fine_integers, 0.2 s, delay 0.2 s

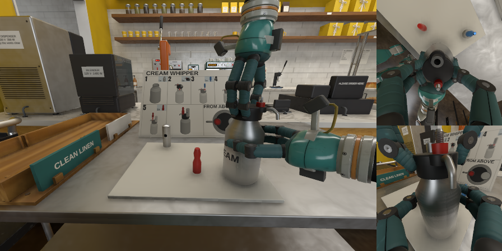R 518 54 102, 45 88 -15, 89 -46 0, 72, tips 0 -45 145, 12 43 146, -12 43 146. L 521 57 171, 0 0 -100, 95 -31 0, 50, tips 0 33 145, 12 -35 146, -12 -35 146. Base. Head 25 17. Camera 192 40 224, 87 40 -29, 42 -91 0
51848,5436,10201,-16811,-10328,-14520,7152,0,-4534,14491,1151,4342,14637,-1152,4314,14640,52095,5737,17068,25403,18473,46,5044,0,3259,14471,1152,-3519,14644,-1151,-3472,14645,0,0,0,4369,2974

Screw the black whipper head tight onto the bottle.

51828,5393,10192,-16818,-10277,-14445,5692,0,-516,13424,1151,1036,13941,-1152,1001,13945,51893,5760,17080,30710,6914,40,3600,0,-418,12989,1151,-352,13751,-1152,-405,13750,-16,7,1,4350,2968
